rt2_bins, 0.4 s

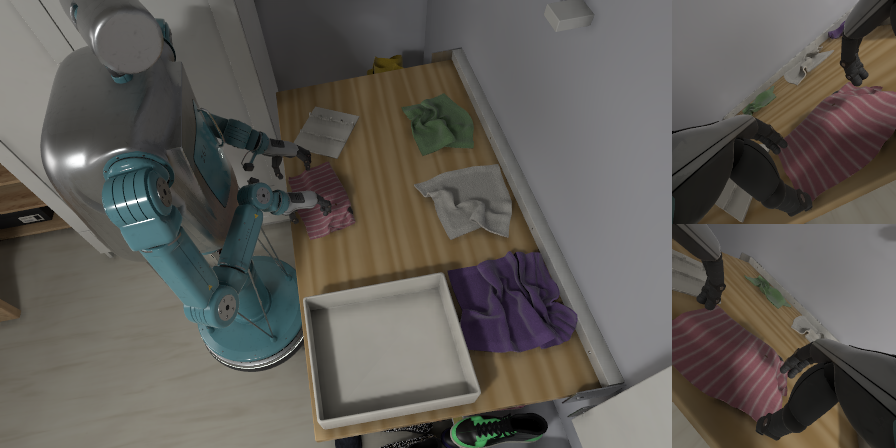R 322 -45 848, 7 7 -99, 99 13 8, 69, tips 15 4 125, 21 86 125, 4 90 125. L 298 128 849, 9 -5 -99, -99 -11 -8, 71, tips 15 -4 125, 21 -89 126, 4 -90 125. Base. Camera 372 -790 1915, 1 55 -84, 98 -18 -11

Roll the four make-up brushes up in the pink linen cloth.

0 129 127 124 127 131 129 114 128 133 128 128 123 128 128 123 128 127 127 124 127 131 126 113 128 124 128 128 131 128 128 134 128 128 128 128
